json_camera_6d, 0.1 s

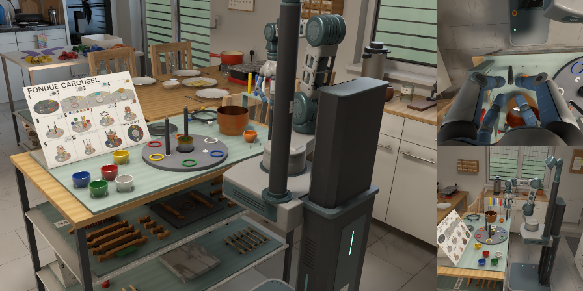R 213 -183 1684, -1 92 39, -99 -6 11, 34, tips 0 -27 158, 26 0 158, 0 26 157, -26 0 157. Base. Camera 673, 1 -92 -39
{"arm": {"position": [0.213, -0.183, 1.684], "rotation": [-0.121, 0.381, -0.917, -0.993, -0.056, 0.108], "gripper": 0.034, "thumb": [0.000, -0.027, 0.158], "index": [0.026, 0.000, 0.158], "middle": [0.000, 0.026, 0.157], "ring": [-0.026, 0.000, 0.157]}, "base": [0.000, 0.000, 0.000]}

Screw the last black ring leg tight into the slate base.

{"arm": {"position": [0.213, -0.175, 1.687], "rotation": [-0.121, 0.381, -0.916, -0.993, -0.057, 0.108], "gripper": 0.034, "thumb": [0.000, -0.026, 0.158], "index": [0.026, 0.000, 0.158], "middle": [0.000, 0.026, 0.157], "ring": [-0.026, 0.000, 0.157]}, "base": [0.000, 0.000, 0.000]}
